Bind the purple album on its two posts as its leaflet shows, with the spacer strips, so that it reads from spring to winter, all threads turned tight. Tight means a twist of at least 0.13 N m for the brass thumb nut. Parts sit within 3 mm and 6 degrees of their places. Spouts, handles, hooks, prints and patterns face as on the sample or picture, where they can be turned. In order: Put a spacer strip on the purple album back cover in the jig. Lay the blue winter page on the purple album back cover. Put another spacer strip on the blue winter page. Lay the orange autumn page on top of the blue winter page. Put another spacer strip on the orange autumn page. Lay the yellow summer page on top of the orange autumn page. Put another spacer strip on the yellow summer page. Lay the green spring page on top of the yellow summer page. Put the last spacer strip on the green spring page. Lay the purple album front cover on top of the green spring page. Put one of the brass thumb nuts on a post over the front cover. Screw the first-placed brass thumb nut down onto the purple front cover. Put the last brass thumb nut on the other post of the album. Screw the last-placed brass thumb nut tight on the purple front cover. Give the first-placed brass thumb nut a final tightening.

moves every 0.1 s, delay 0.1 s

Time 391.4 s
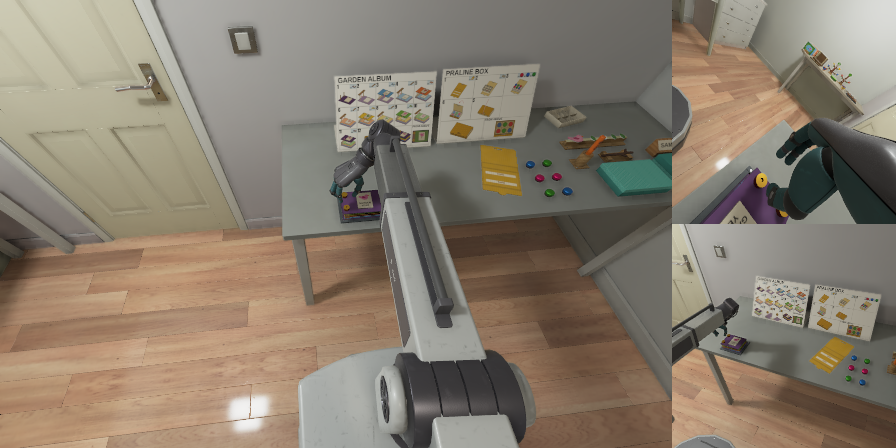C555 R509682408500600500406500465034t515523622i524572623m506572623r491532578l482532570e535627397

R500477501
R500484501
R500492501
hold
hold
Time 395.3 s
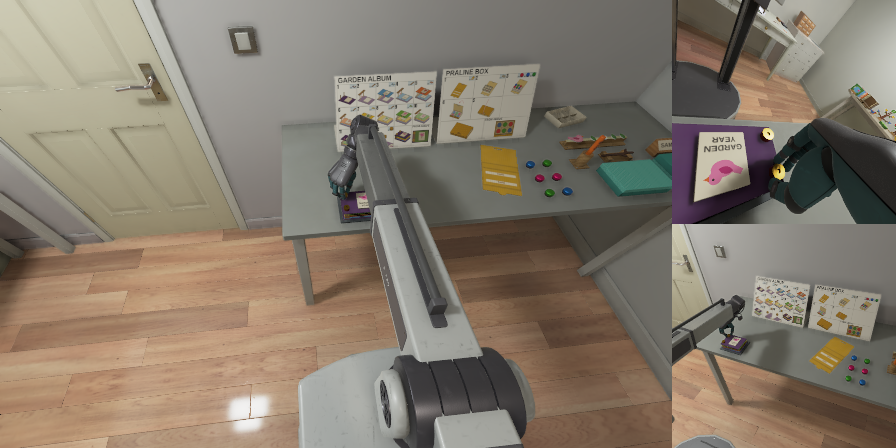C555 R507699423500600500437500423015t515531622i524562623m506560623r491532578l482532570e525643423

Ri499491497r500499496l502499496
Rt503522491i499489497m499488495r500499496l502499496
Rr500499496l501500496
Rt504525489i498487496m500489495r500499496l501499496
Rt504528488i497486496m500489495r500499496l501499496
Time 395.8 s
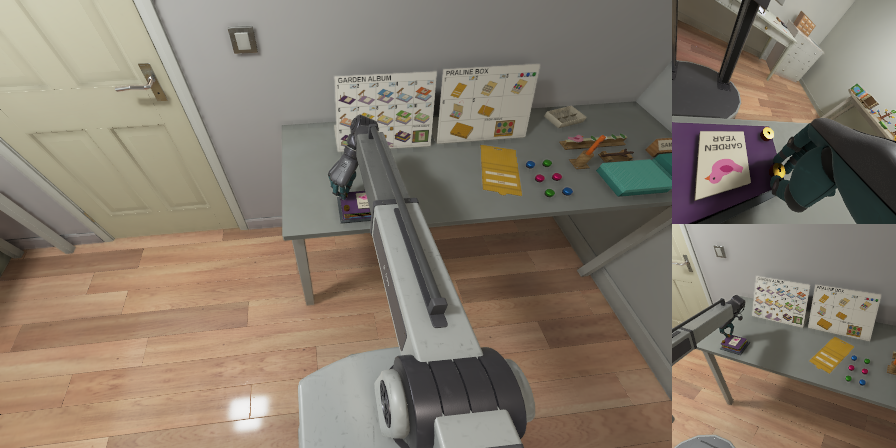C555 R507699423500600500437500423011t514533621i524561623m505557622r491530572l484531563e525643423

Rt505529486i497485495m500488494r500499496l500500497
R501500500500502500500r500499496
R501500500500505500500r500499496l500501499
R501500499500511500500r500500496l500501498
R501500499500517500500
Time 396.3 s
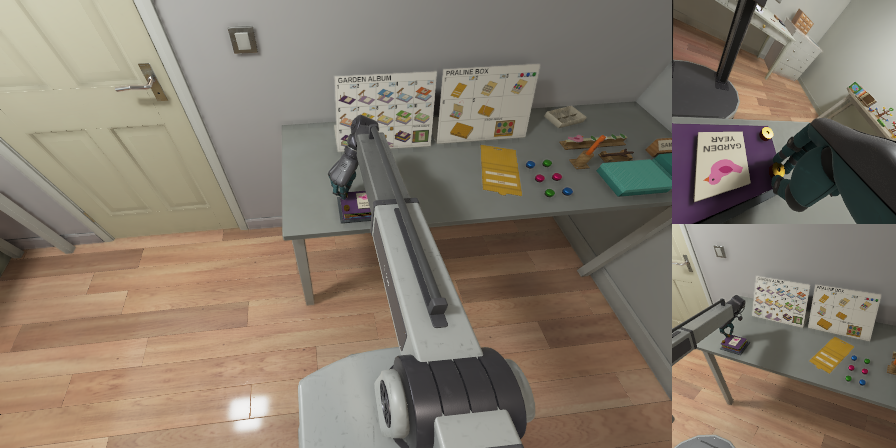C555 R507699423500600500431500428009t512535621i525561622m506557622r492529567l483531558e526643422

R501500499500521501500t508527487r500500496
R501500500500523501500
R501500500500523500500t511527487
R501500500500521500500
R500500500500514501500t514527486i496485495m499487493
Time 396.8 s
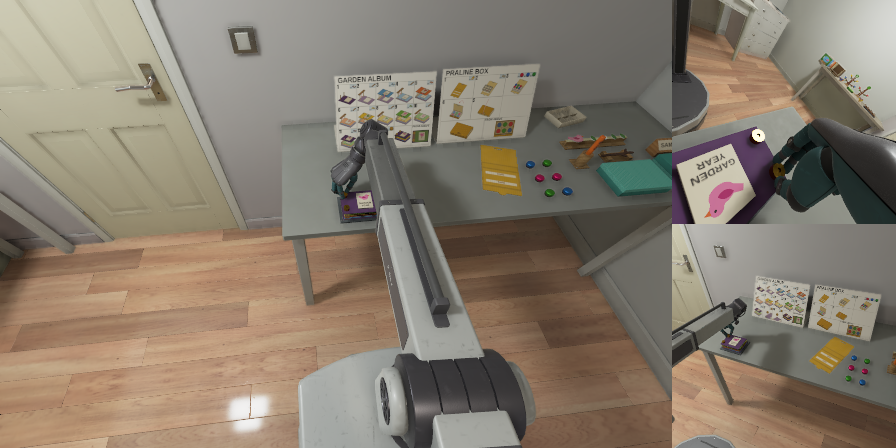C555 R507699423500600500409500458008t508535621i525559622m507558622r492529564l483531556e533643414

hold
Rt516528487m498485493
hold
R500500500500502500500t517528486
R500500500500511500500i495485495m501488494
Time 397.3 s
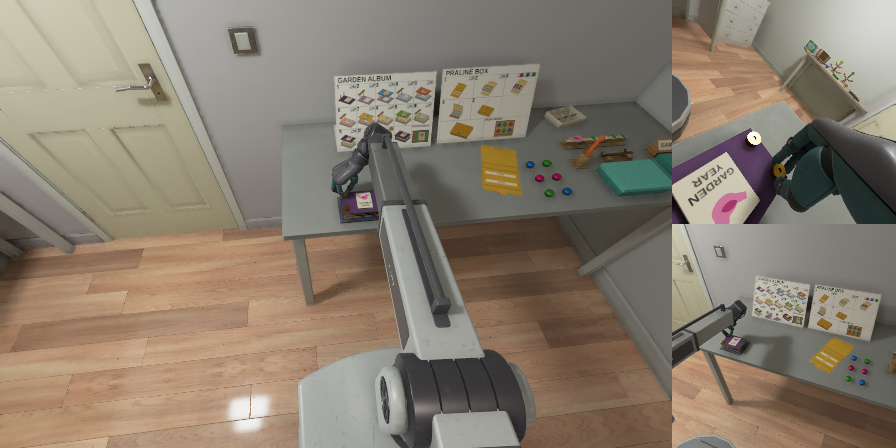C555 R507699423499600500407499462008t510535621i526560622m504557622r492529564l483531556e534643413

R501500500500521500500
R501500500500526500500t514528485i495483494
R501500499500525500500
R500500498500517500500t512527486i496480493m500493496
R500500498
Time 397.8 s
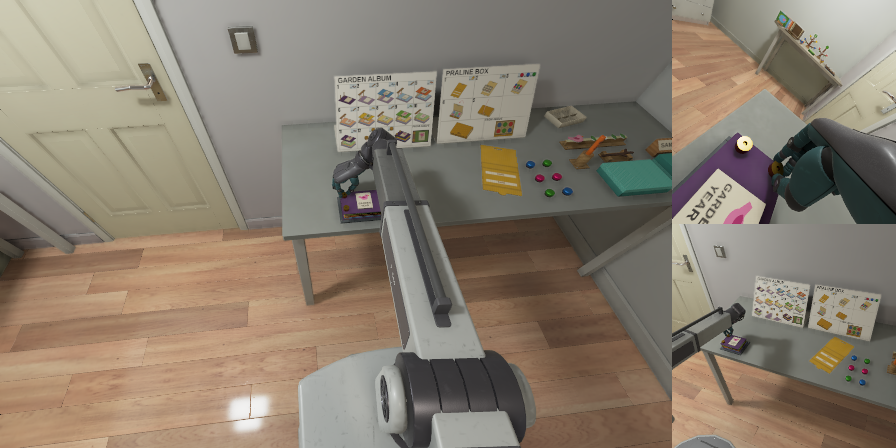C555 R507699423500600500400500496007t513536621i525562623m506554621r492529564l483531556e536643404

hold
hold
R500501498500498500500t507514494i498490497m499496498r500500499
R500500497500496500500t499500500i501500500m499500500r500500499
R500500497500494500500t500499500i500501500m500501500r499500500
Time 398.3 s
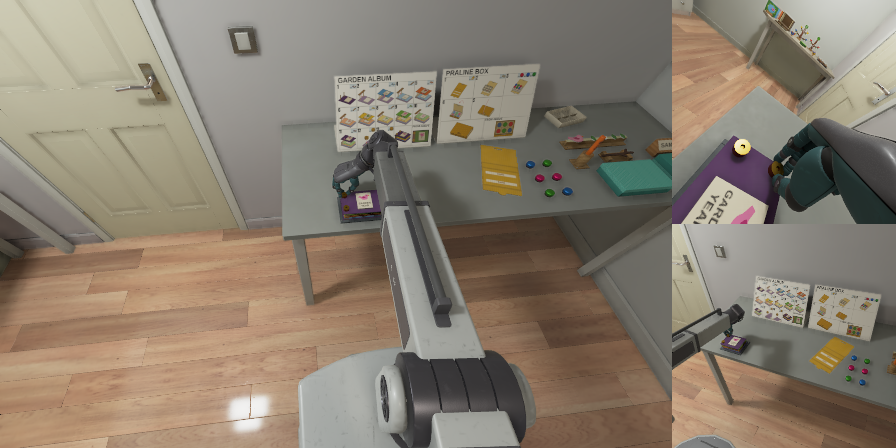C555 R507699423500600500400500497009t512535621i525562623m506555621r492529564l483531556e536643404

R500499498500493500500r499500500
R501500499500493500500t502499500i499501500m501501500r500500499
R501500498500493500500i500501500m501502500r500500499
R500500498500495500500t501495500i500505500m501506500r501500500l500500501
Rt502489501i500510500m501514502r500500503l500500502
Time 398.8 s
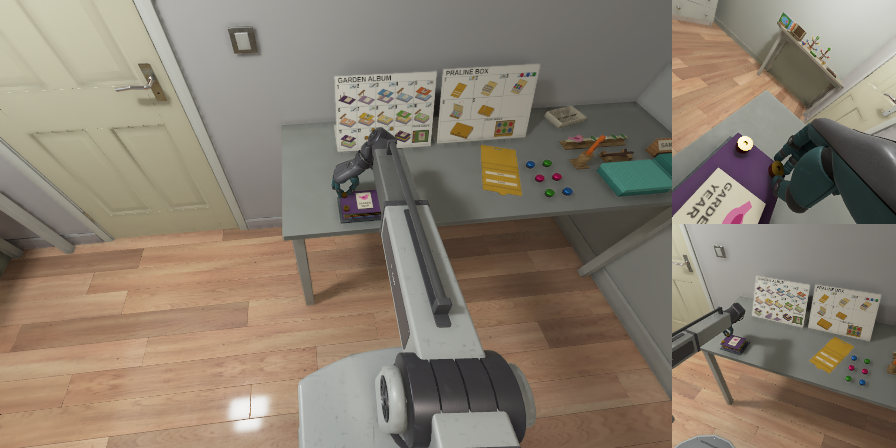C555 R507698423500600501401500486013t513533621i524566623m507557620r492528565l483531556e536642406

Rt502486501i499510500m500520502r500502509l500500507
R501500500500499500500t502491501i499505500m499515501l500500510
Rt500498501i499500500m499505501r499502508l499501507
Rt500501500i500498500m500498500r499501503
R500500500500498500500t500502500i500498500m500497500r500501503l500501502
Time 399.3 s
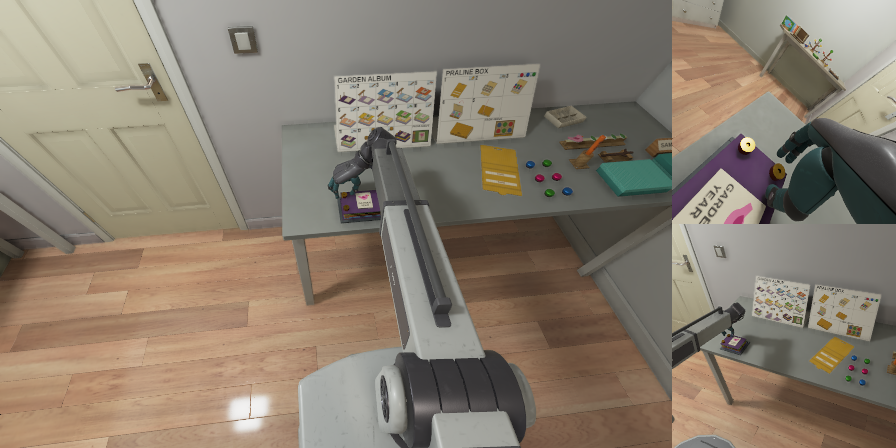C555 R507698423500600500401500485037t515522622i523573623m506574623r491531576l482532566e536643407

R501500500500488500500m500498500l500501505
R501500501500476500500
R501500501500465500500r500500501
R500500501499458499500
R500500501499462499500
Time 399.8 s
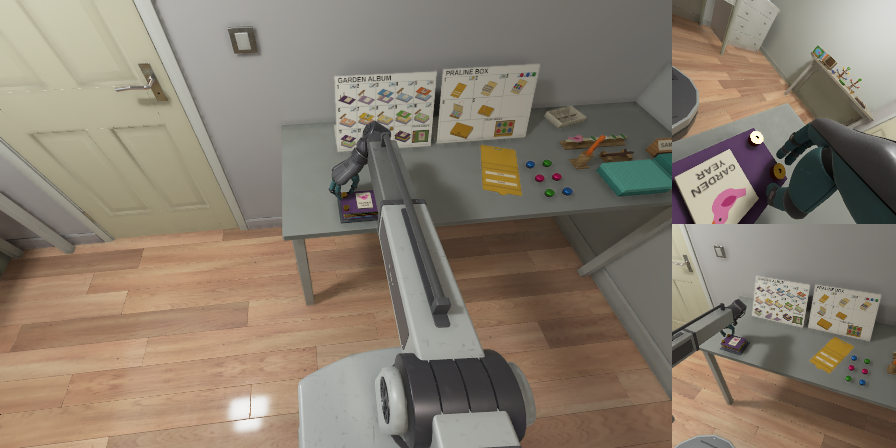C555 R507698422500600501418500442034t515523622i523572623m506572623r492531578l482533570e531643417

R500501501499471499500t500501500i500498500m500499500
R501501500500484500500t500505500i500495500m500495500
Ri500495500
Rt500505500i500495500m500495500
Rt500504500i500495500m500495500
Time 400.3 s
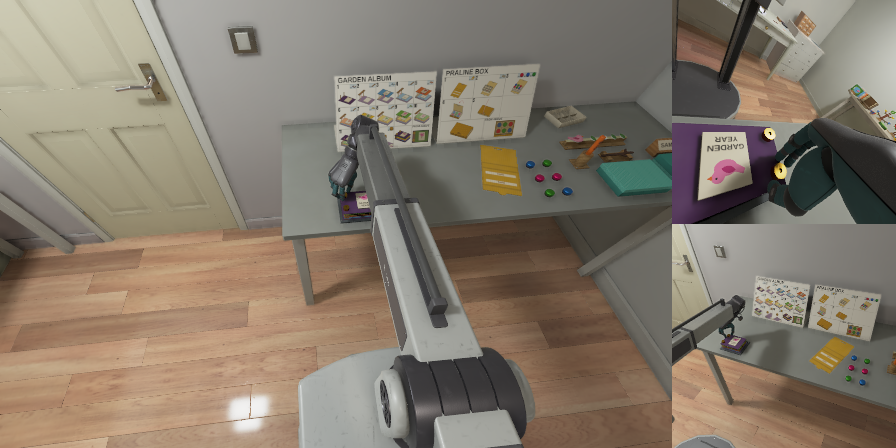C555 R507699422500600501437500422024t515528622i523567623m506567623r492531578l482533570e525643422

Rt500504500i500495500m500495500
Rt500504500i500494499m500495500
Rt500504500i500495499m500495500
Rt500504500i501500500m500500499
Rt501510496i499496499m500495497r500500498l501500499
Rt502521491i498490497m499490495r500499496l501499496
Rt503528486i497485495m499485493
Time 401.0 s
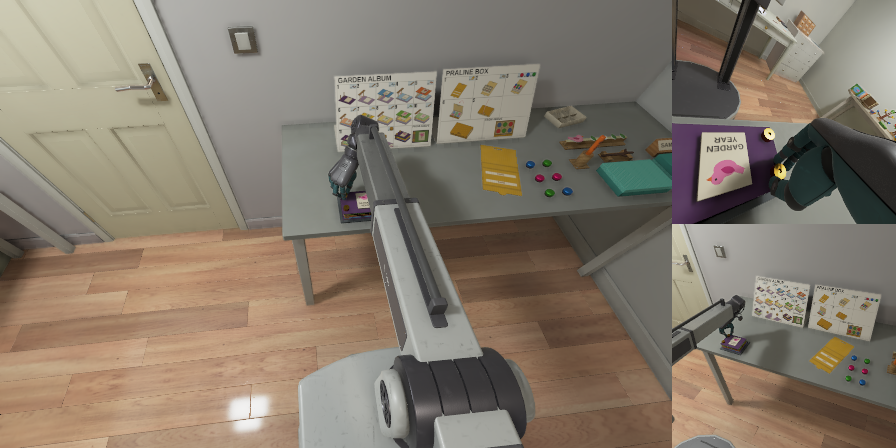C555 R507699423500600501437500423014t516533622i524562623m506562622r492531578l482532570e525643422

R500500500r500499496l502499496
Ri498485496m499485494r500499496l502500496
Rt502526488r500499496l501500496
Rt501523490i498487497m500487495r500499496l501499496
Rt501518493i498492498m501490496r500499496l500499496
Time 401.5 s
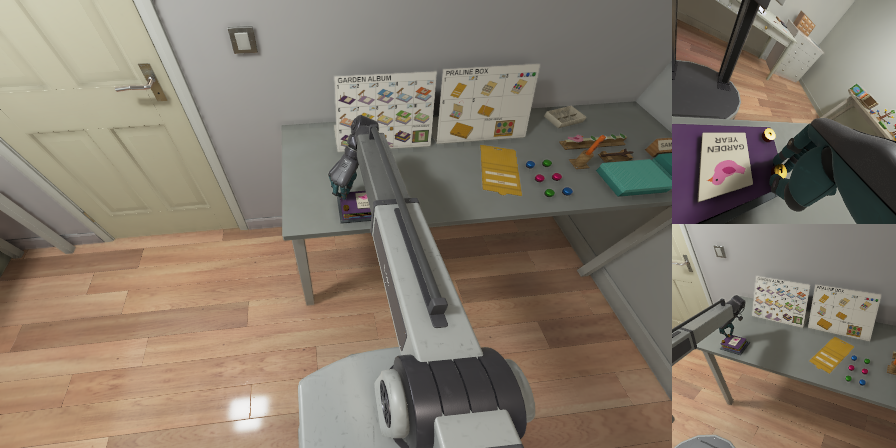C555 R507699422500600501437500423011t516534622i524559622m505561622r492529571l483531562e525643422

R500500501500502500500t501521490i498491497m500489495r500499496l500500496
R500500501500506500500t501519492i498492498m500491496r500499496l500500497
R501500501500512500500t500519492r500500496
R501500501500517500500r500500496
R500500500500520500500m499489495
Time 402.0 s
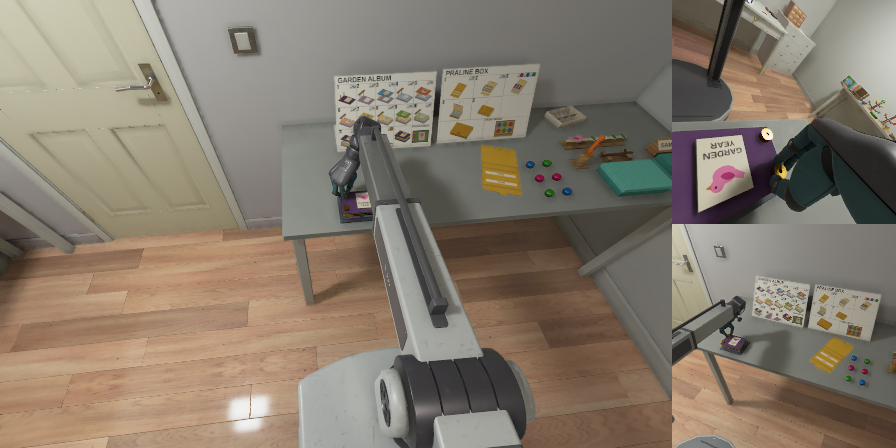C555 R507699423500600500426500433012t514534621i524560622m507562623r492529566l483531557e528643420

R500500501500521501500t503518492r500500497
R500500501500522501500
R500500501500522500500
R500500501500521500500t507522491i498492498m499487495
R500500501500521500500t509524489i498491497m499486493
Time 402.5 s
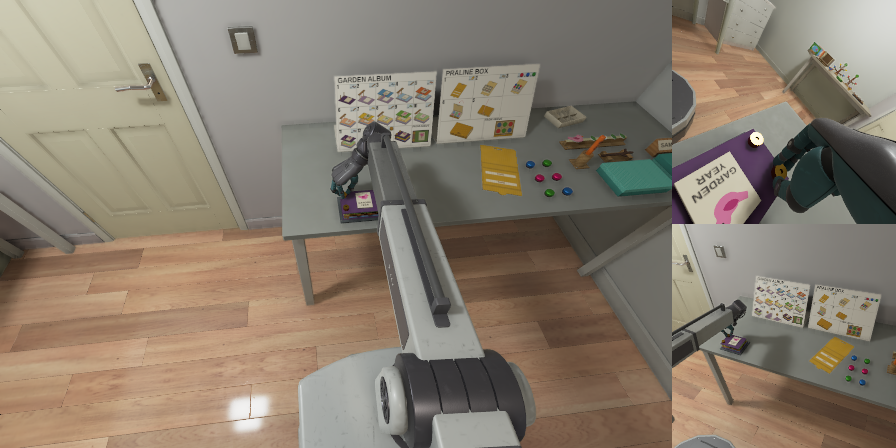C555 R507699423500600500406500466011t511534621i524558622m506561623r492528565l483531557e534643412

R500500501501521500500t510527488i498489497m499485493
R500500501501520500500
R500500501500513501500t512526488m500485493
Rt514526487
hold
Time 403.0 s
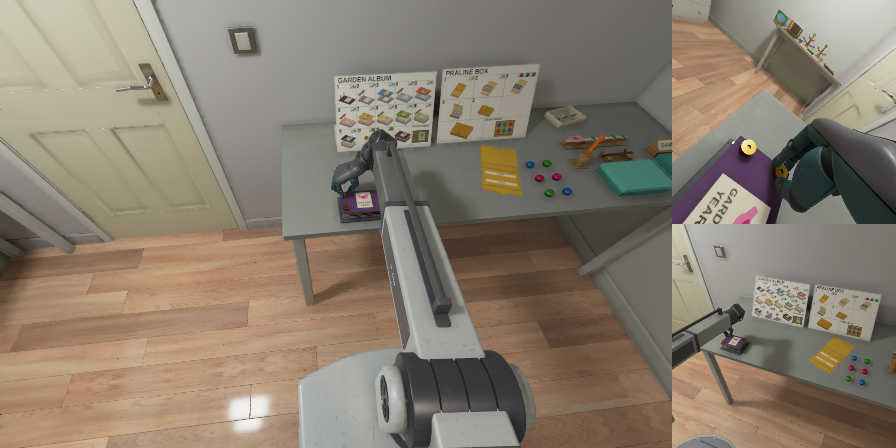C555 R507699422499600500400499491009t509535621i525556622m507562623r492528565l483531557e536643405

Rt515527487m499484492
Rt512520491i498493498m499487494
R500500501501498499500t504507498i499498499m499496498r500500499
R500499501501496499500t500499500i500501500m499500500r500500501
R500499501500494500500m500501500r499500500
R500499501500493500500t501499500i499501500r500500499
R501499501500494500500m500501500r500500499
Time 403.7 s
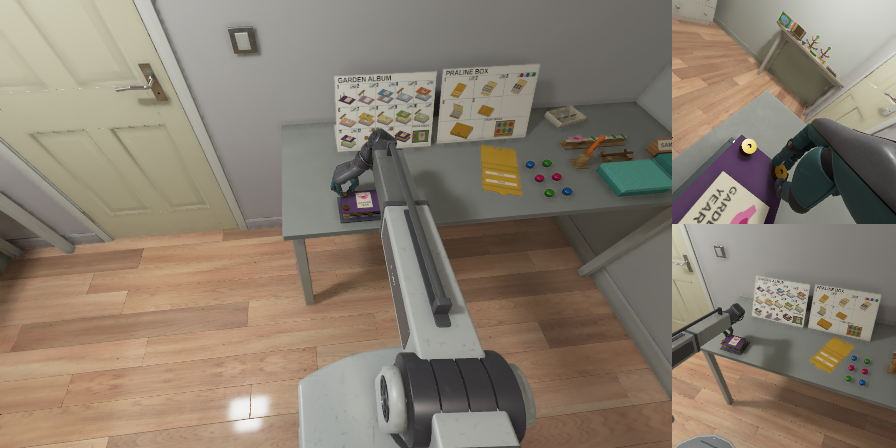C555 R507699422500600500401500484013t508533621i525558622m507564623r492528565l483531557e536643407

R501499501500496500500t501498500i499503501m500503500
Rt503494500i500508501m500507499r500500503l500500502
R500499501500498500500t504491501i500514501m500509500r499501506l500500505
Rt504492501i499515500m500508500l499501510
Rt504495500i499508499m500504500l499501507
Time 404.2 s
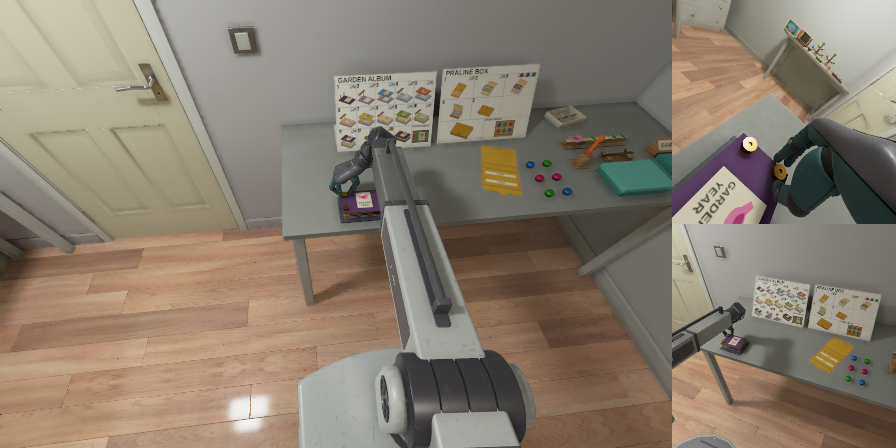C555 R507698423500600500402500480030t511526621i525569624m507572623r492529569l483530560e536643408

Rt503498500i499501499m499500500r500501503l500501503
Rm500498500r500501503l500501502
R501500500500498500500i500498500m500498500r500501503l500501502
R501500500500489500500r500501503l500501502
R501500500500478500500r500501503l500501502
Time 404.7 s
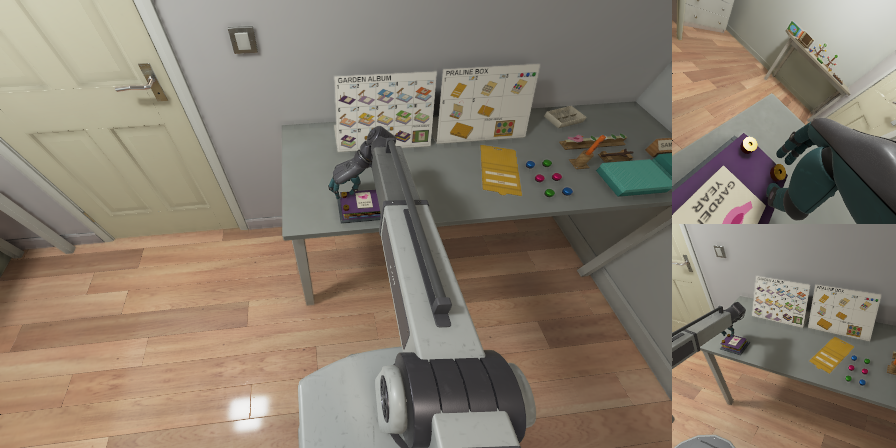C555 R507698422500600501403500474035t515523622i524572623m506572623r492531575l482532567e535643409

R500500500500467499500l501500504
R501500501500461499500
R501501501499464500500l500500502
R501501501499473500500t500501500m500499500
R501501500499485499500t500504500i500496500m500495500
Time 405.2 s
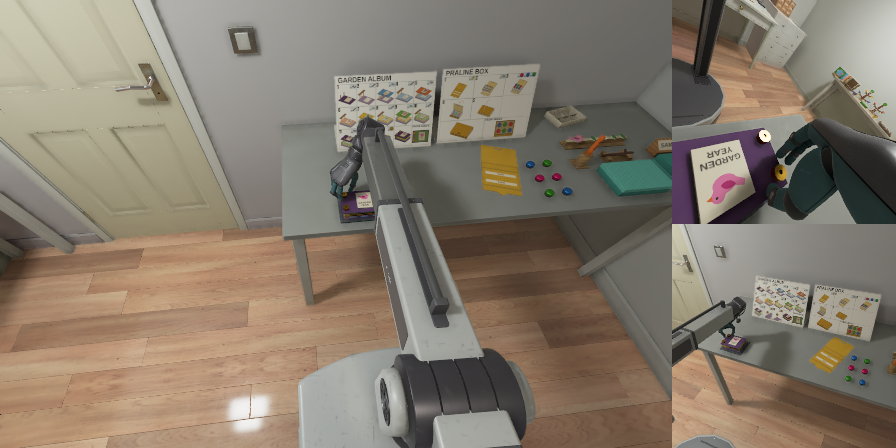C555 R507698422499600501430500428035t515523622i524572623m506572623r492531578l482532570e527643422

R500500500
Rt500504500m500495500
Rt500504500i500496500m500495500
Rm500495500
Rt500503500i500496500m500495500
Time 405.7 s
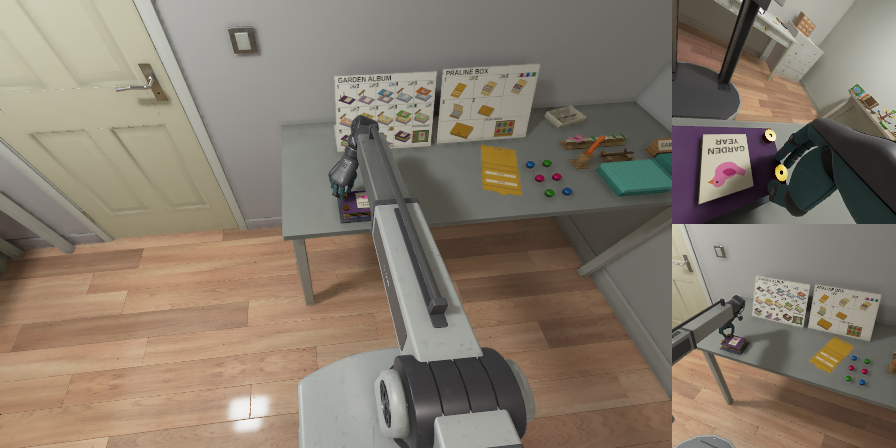C555 R507699422500600500437500422022t515528622i524567623m506565623r492531578l482532570e525643422

Rt500504500i500496500m500495500
Ri500496500m499500500
Rt500501500i500496499m500501499
Rt500499500i500496499
hold
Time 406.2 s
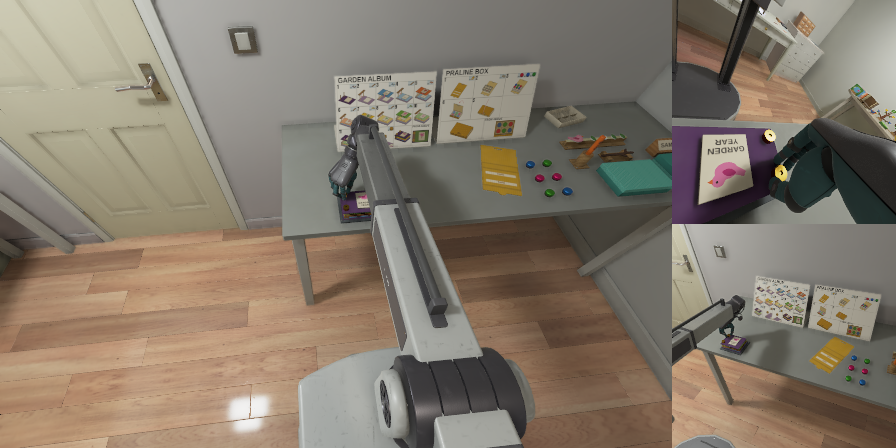C555 R507699422500600500437500423017t515530622i524560622m506563622r492531578l482532570e525643422

Ri500499500
Rt501509498i499501500m500497499r500500499l501500500
Rt501515495i499498499m499494498r500499496l501499496
Ri499497499l502499496
Rt501513496i499495499m500493498r500499496l502499496
R500500500t501515495i499493499m500491497r500499496l502500496
Rt501518493i499492498m500490496r500499496l501499496
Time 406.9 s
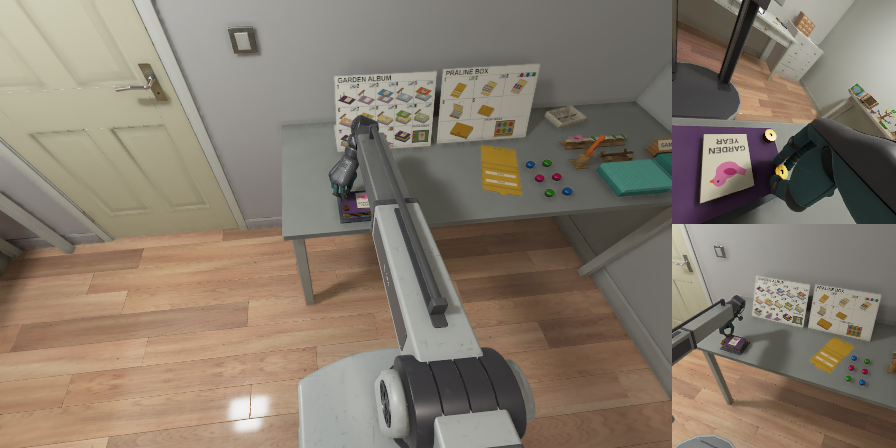C555 R507699422500600500437500423012t516534621i523560622m506562622r492530574l483531565e525643422

Rr500499496l501499496
Rt501521491i498491497m499488495r500499496l500499496
R500500500500502500500t501522491r500499496
R500500500500506500500t502523490i498491497m499487494r500499496
R500500501500512501500t502526488i498490497m500486494r500499496l501501498
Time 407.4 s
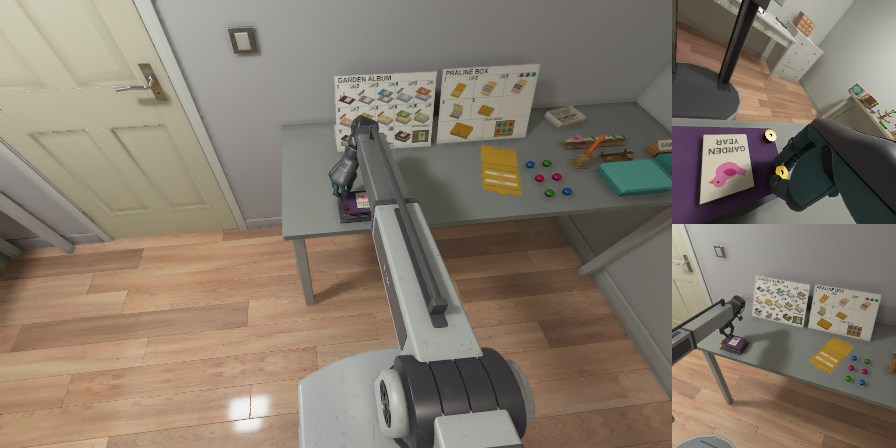C555 R507699422500600500435500424011t515534621i523558622m506561622r492529568l483530559e526643422

R500500501500519501500t503528486i498489496m500484493r500500496
R500500501500523500500t503528487l500501499
R499500501501524500500r500500497
R499500501501523500500t506528487i498489497
R499500501500521501500
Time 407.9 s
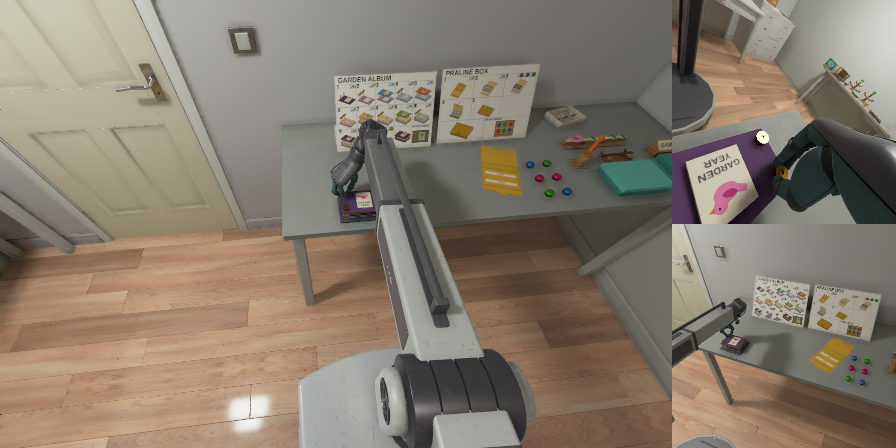C555 R507699422500600500413500451011t511534621i523557621m508563623r492528565l483531557e532643414

R499501502500520501500i498491497m497482491r499501498
R499501502500520500500t510528487m497481491
R500501502501520500500t512529487i499494498
R500500502501519500500
R500500502500513500500t514529486m498480490
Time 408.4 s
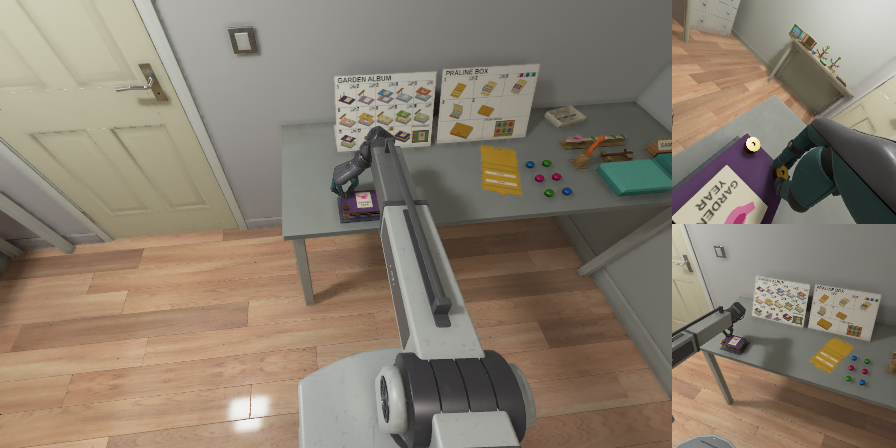C555 R507699422500600500401500484009t508535621i523555621m507563623r492529564l483531557e536643406

hold
hold
R499500502501498500500t513522491i498495498m499484493r500500499
R499500503501496500500t505507498i499498500m500495498
R500499503500494500500t500499500i500501500m500501500r499500500l499500500
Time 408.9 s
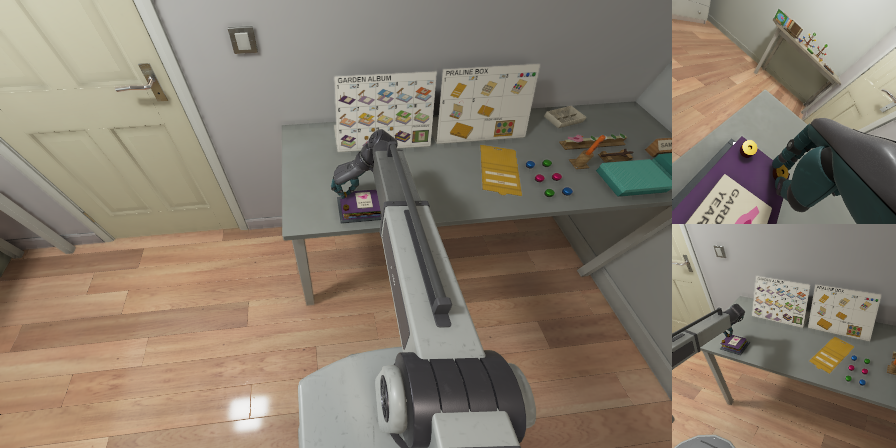C555 R507699422500600500401500489009t508535621i524555621m507563623r492529564l483531557e536643405

R500499502500494500500r499500500l500500499
R500500502500493500500i500501500m500501500r500500499l501500500
R500500502500493500500t501500499i500501500r501500500l501500500
R500499501500495500500t501498500i499503501m500503500
Rt503494500i500508502m500506500r500500503l500500502
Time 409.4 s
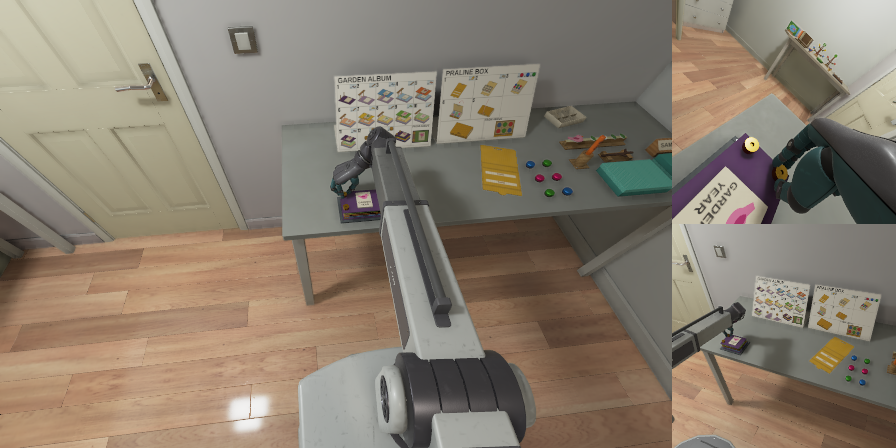C555 R507698422500600500402500478014t508532621i524557622m507565623r492529564l483531556e535643408

R500500501500499500500t505491500i499516501m500508499l500500508
Rt505492500i500518500m500508499r499501509l500499508
Rt504496501i499509500m500504500l500501507
Ri500501499m500501500l500501504
R501500500500498500500i500497499m500498500r500501503
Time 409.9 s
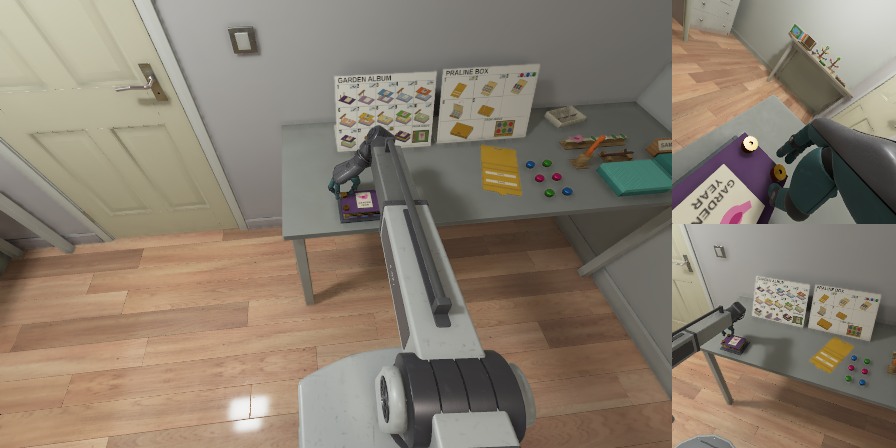C555 R507698422500600500403500477037t514523622i523575624m507575623r492530573l482531565e535643409

R501500501500489500500r500501503l500501502
R500500502500479500500i500499500r500501503l500501502
R500500502500469499500l500501505
R500500501500463499500
R500500501500466500500l500500502
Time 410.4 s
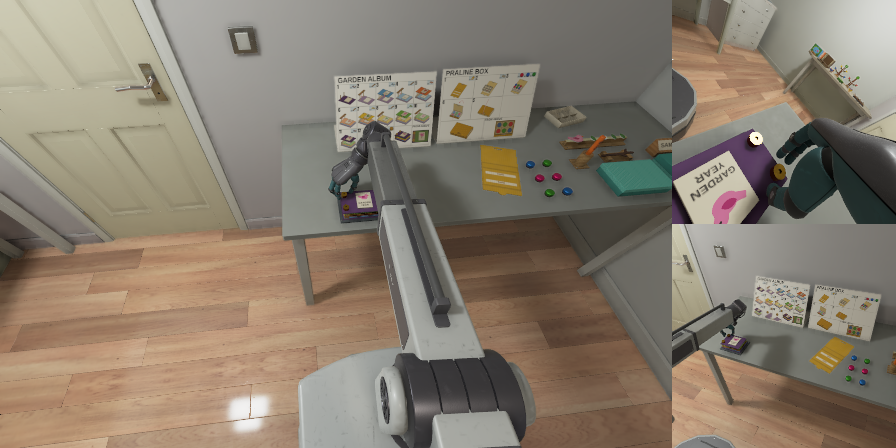C555 R507698423500600501416500446034t514523622i524572623m507573623r491531577l482532569e530643418

R500501501499474500500t501502500i500498500m500498500l500500501
R500501500499486500500t501505500i500494500m500495500
Rt500505500
Rt500505500i500494500m500495500
Rt500505500i500494500m500495500
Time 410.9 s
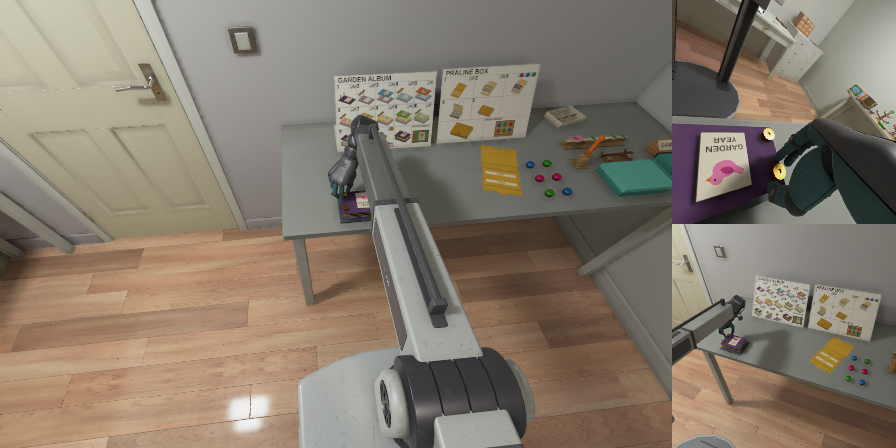C555 R507699423499600500437500423025t515527622i524567623m507568623r491531578l482532570e525643423

Rt500505500i500494499m500495500
Rt500505500i500494499m500495500
Rt500500499m500495500
Rt500500499i500502500m500495500
Rt500507498i499499500m499498499
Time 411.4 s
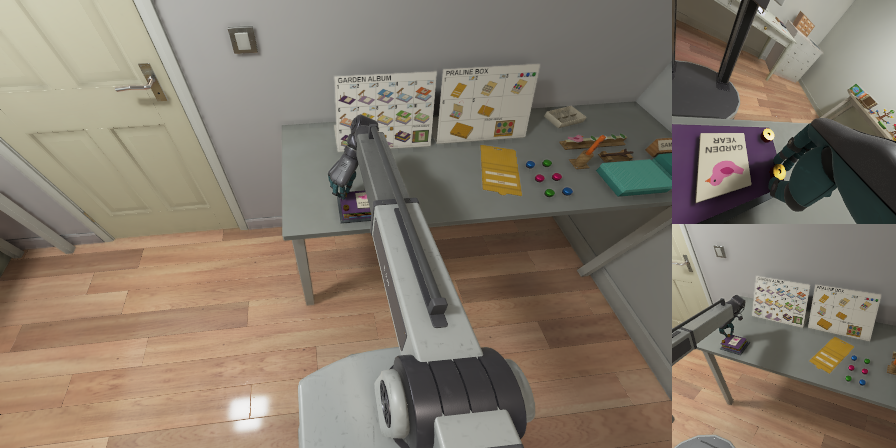C555 R507699423500600500436500423016t515530622i524561623m507561623r491531578l482532570e525643423

Rt502520493i498492498m499493496r500499497l501500498
Rt503526490i498488497m499490495r500499496l502499496
Rt502521493i499491498m499491496r500499496
Rt503523491i499489497m499489495r500499496l502500496
Rt503523490r500499496l501500496
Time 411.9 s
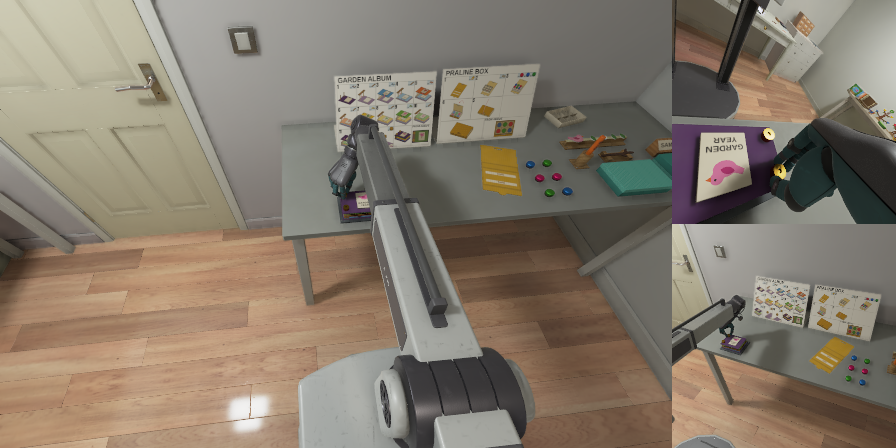C555 R507699423499600500436500423013t515533622i524560622m506560622r492530575l483531566e525643423

Rt503524490i498489497m500489495r500499496l501499496
Rr500499496l501499496
R501500500500502500500r500499496l501500496
R501500500500505500500r500499496
R501500500500512500500r500499496l500500498
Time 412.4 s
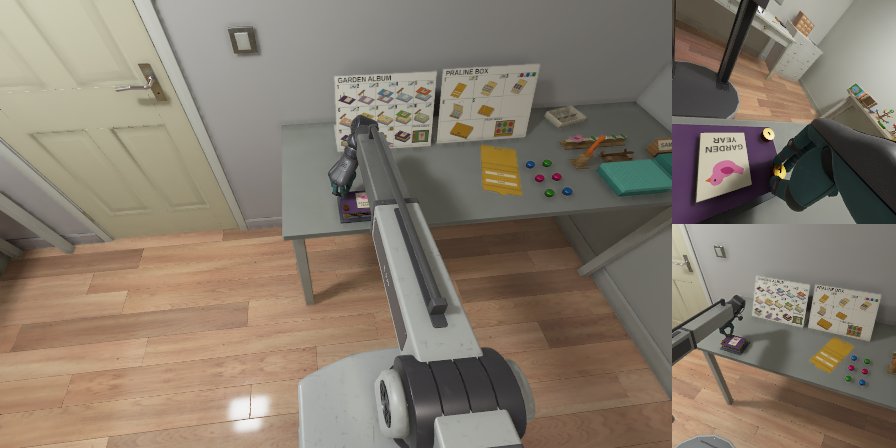C555 R507699423500600500434500425012t515533622i524560622m506560622r492528568l484531559e526643422

R501500501500519500500
R501500501500522500500
R501500501500523500500t504525489i498489497m499488494r500500497l500501499
R500500501500523501500m499487494
R500500501501522501500t507525489i497488496r500501498
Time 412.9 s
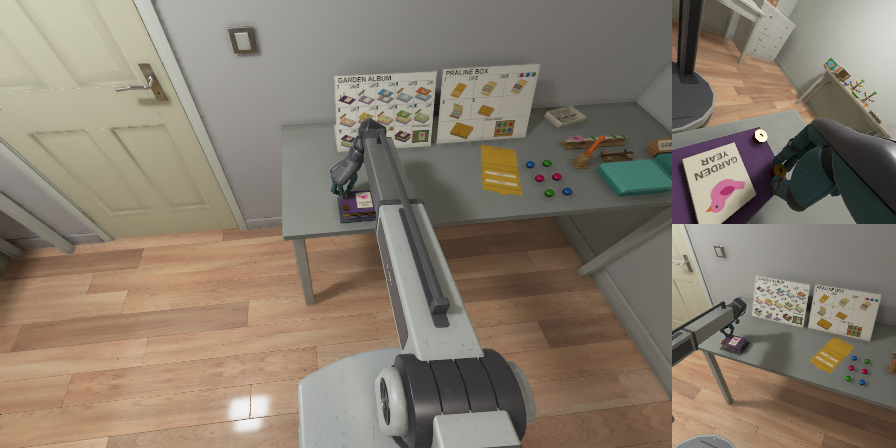C555 R507699423500600500413500451010t512534621i524559622m505560622r492528566l483531557e532643415

R500500501501522500500t508526488i497487496m500487494r500501498
R500500501500523500500t509529486i496485495m500485493
R500500501500523500500t510529485
R500500502501521501500t512529485m500484492
R500500502501514500500t514529485
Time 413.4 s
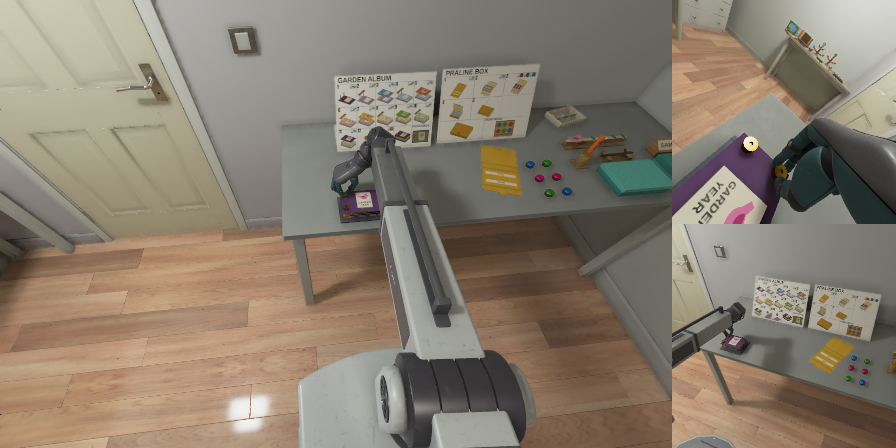C555 R507699423500600500401500488009t508535621i523557622m505560623r492528564l483531556e536643405

hold
Rt517529485m500482491
hold
Rt514523490i498491497m500486494
R501500501500498500500t505508498i499497499m499495498
R501500500500496500500t499500500i499500500m499500500r500500501
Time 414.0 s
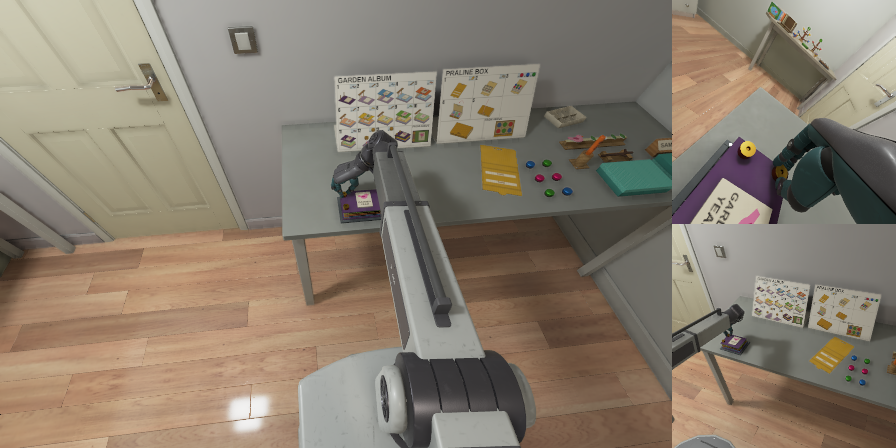C555 R507699423500600500400500496009t508535621i524557622m507562623r492528564l483531556e536643404

R500500501500494500500t500499500i499500500m499500500r500500501
R500499501500493500500i499501500m500500499r500500499
R500499501500494500500t501499499i500501500m500501499r500500499
R500499501500496500500t501498499i500503500m500503499
R500499501500497500500t503494500i500508501m500507500r500500503l500499504
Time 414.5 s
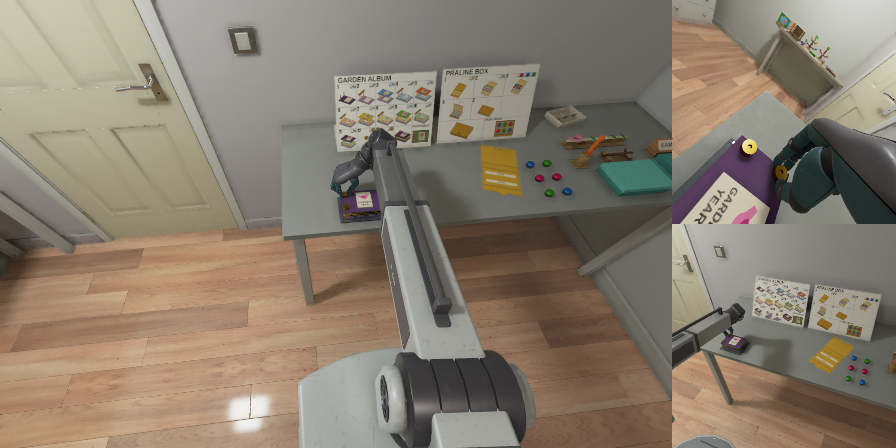C555 R507698422499600500401499487015t507532621i524560622m506564623r492528565l483531556e536643406

Rt505491501i500512501m500509501l500500504
R501500501t506492501i500511500m500508500r499502508l499501507
Rt505495501i500505500m501504500r499502507l500500505
Rm501500500r499501505l500501508
Rr500501505l500501507
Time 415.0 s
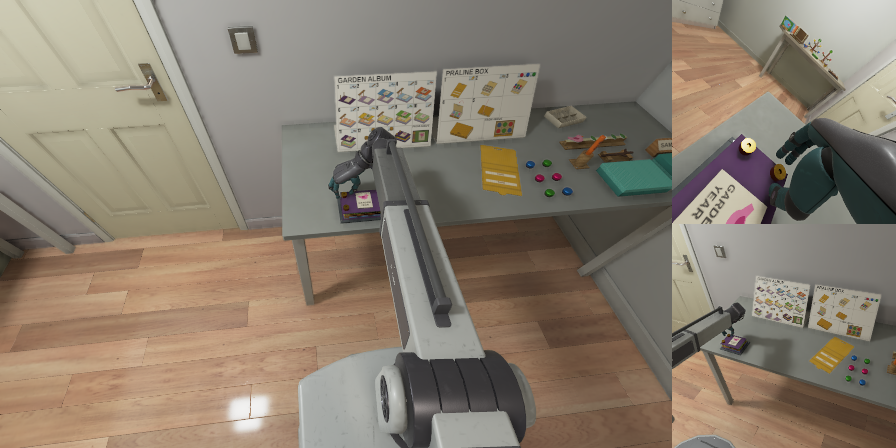C555 R507698423499600500401500485035t514523622i524573623m506574623r492530573l482531564e536643407

R500500500500498500500t501500500r500501503l500501502
R500500501500488500500r500501502l500501502
R500500502500476499500l500501502
R500500502500464499500l500500503
R500500501500458500500
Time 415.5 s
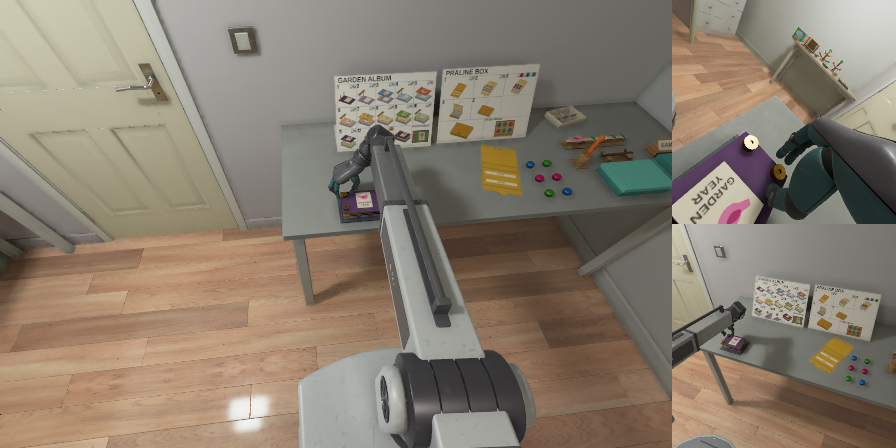C555 R507698423500600501407500463035t515523622i524572623m507573623r491531578l482532569e532643414

R500500501499462500500
R500501500499471500500t500501500i500498500m500498500
R501501500500485500500t500505500i500494500m500495500
R500501500500495500500m500495500
Rt500504500i500494500m500495500
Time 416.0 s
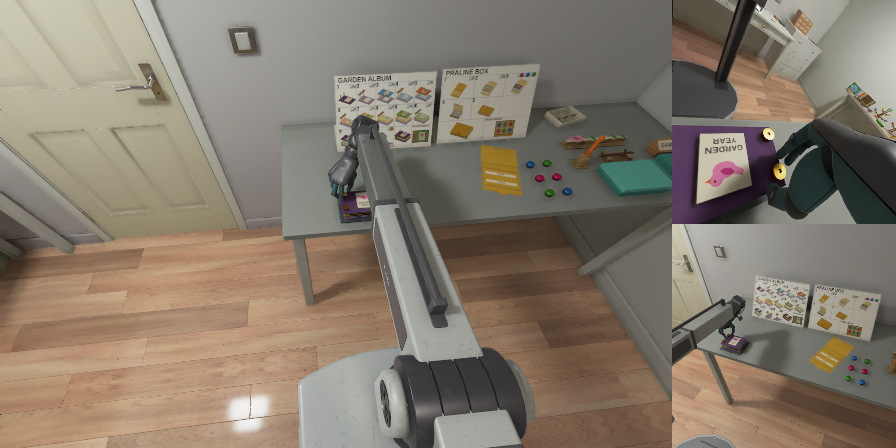C555 R507699423499600501436500423027t515526622i524567623m507568623r491531578l482532570e525643423

Rt500504500i500494500m500495500
Rt500504500i500494499m500495500
Rt500504500i500494499m500495500
Rt500504500m500495500
Rt500499500i500502500m500495500
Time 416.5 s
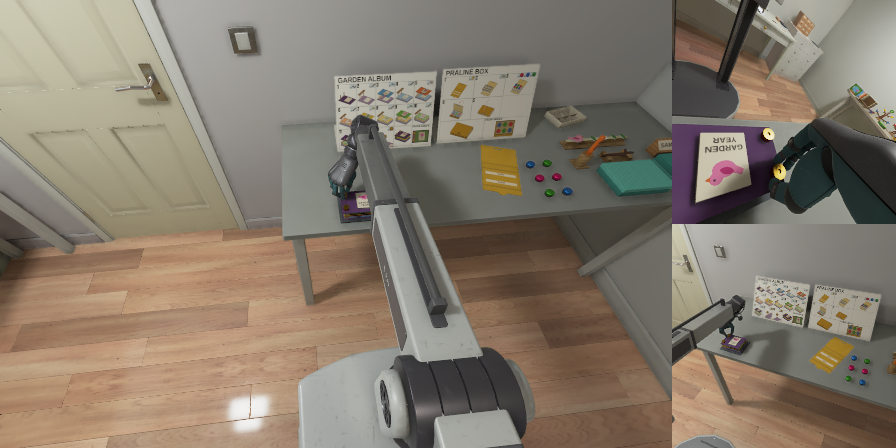C555 R507699423499600500436500423016t515530622i524561623m507562623r491531578l482532570e525643423

Rt500501500i499500500m500499500
Rt502515495i498493498m499493497r500499498l501500499
Rt503526489i498487496m499488493r500499496l501499496
Rt503523491i499488497m499489494l502499496
Rt504525489i498487496m499488494r500499496l502499496
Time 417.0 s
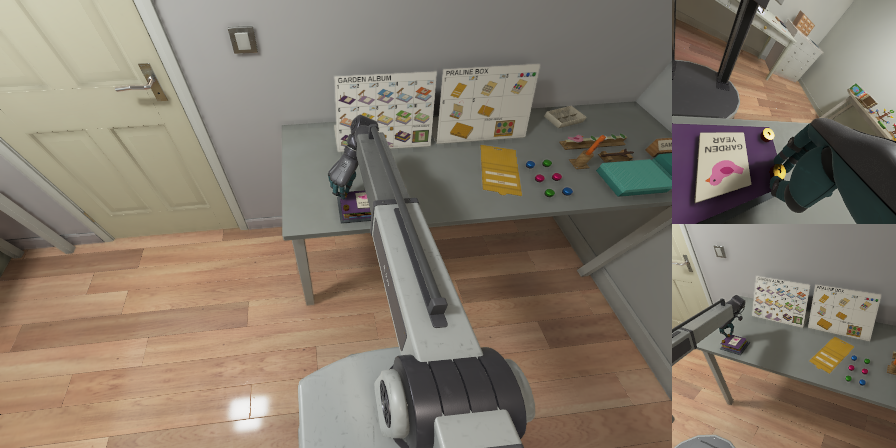C555 R507699423499600500436500423012t514533621i524560622m506559622r492530575l483531567e525643423

Rr500499496l502500496
R501500500r500499496l501499496
Rr500499496l501499496
R501500500500502500500r500499496l500500497
R501500501500505500500
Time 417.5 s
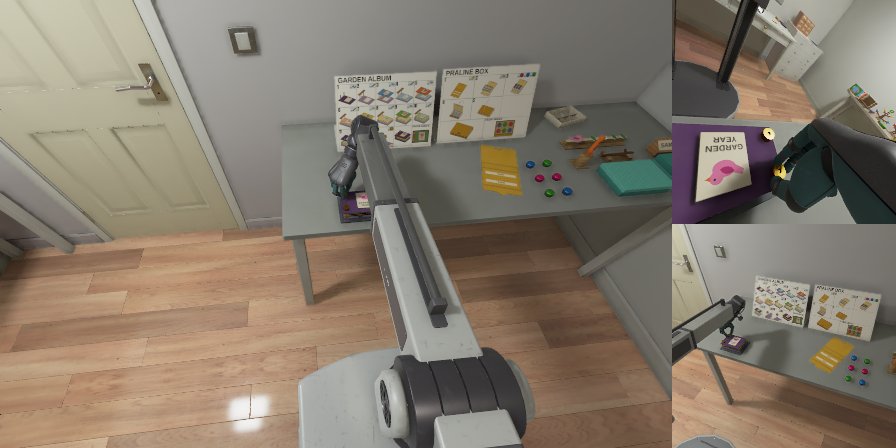C555 R507699423500600500436500423012t514533621i523560622m506559622r492529570l484530561e525643423

R501500501500512500500r500499496l500500498
R501500501500518500500
R501500500500521500500t506527487i497485495m500486493r500500496l500501498
R501500500500521500500t506523490i498487496m500488494
R501500500500521500500t507523490r500500497
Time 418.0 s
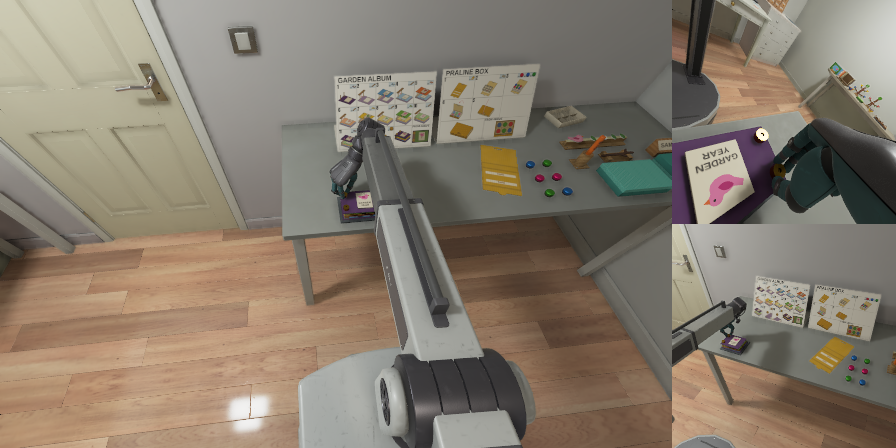C555 R507699423500600500416500446011t512533621i524560622m507559622r492528566l483531557e531643417

R501500500500521500500t508527487i497485495m499486493r500500497
R500500500501521501500t508525489i497487496
R500500501501521501500t508524490m498487494
R501500501500521500500t510527487i497487496m498485493
R501500501500521500500t511530485i496485495m498483492
